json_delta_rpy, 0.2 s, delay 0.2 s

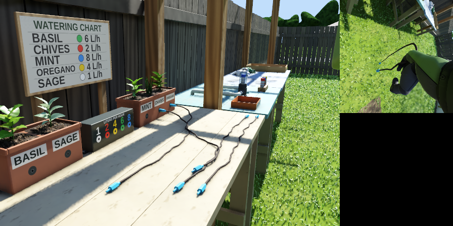R -98 -818 45, -42 -24 -87, 80 -56 -22, 13, tips 17 27 107, 17 67 108, 6 44 75, -10 40 66. Base. Camera -91 744 370, 72 -64 -26, -67 -75 0

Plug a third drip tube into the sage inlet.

{"arm": {"position": {"x": 2.6, "y": 0.1, "z": 0.0}}, "base": {"forward": -6.0, "left": 0.0, "turn_left": -0.4}}
